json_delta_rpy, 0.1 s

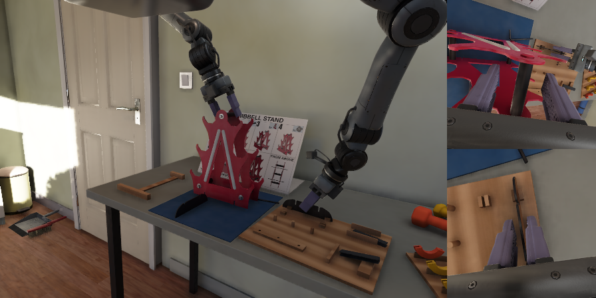R 415 -261 34, 4 50 -87, 100 -8 0, 17. L 383 14 284, 20 -40 -90, 2 -91 41, 58. Base. Camera -415 -477 400, 82 52 -24, 54 -84 4

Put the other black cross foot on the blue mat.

{"right": {"position": {"x": 0.1, "y": 0.0, "z": 0.8}, "grip": 0.00}}
